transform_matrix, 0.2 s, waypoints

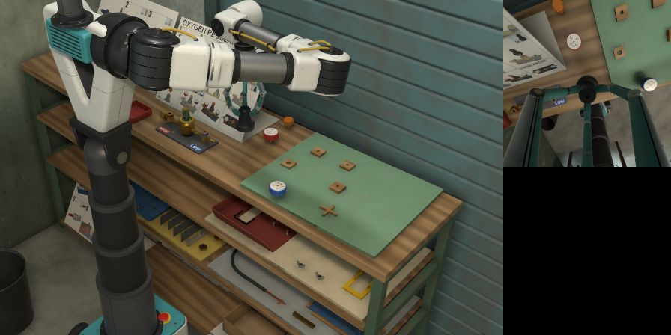R 452 -86 1022, 0 0 -100, -76 -64 0, 30, tips 0 -20 199, 19 12 199, -19 11 199. Base. Camera -761 -1120 1971, 62 52 -59, 64 -77 1
matrix: 0.644 -0.765 -0.003 0.452 -0.765 -0.644 -0.002 -0.086 -0.001 0.003 -1.000 1.022; gripper: 0.030; thumb: 0.000 -0.020 0.199; index: 0.019 0.012 0.199; middle: -0.019 0.011 0.199
base: 0.000 0.000 0.000

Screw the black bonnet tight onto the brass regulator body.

matrix: 0.750 -0.661 -0.003 0.443 -0.661 -0.750 0.007 -0.015 -0.007 -0.003 -1.000 1.032; gripper: 0.015; thumb: 0.000 -0.010 0.196; index: 0.005 0.003 0.195; middle: -0.005 0.003 0.195
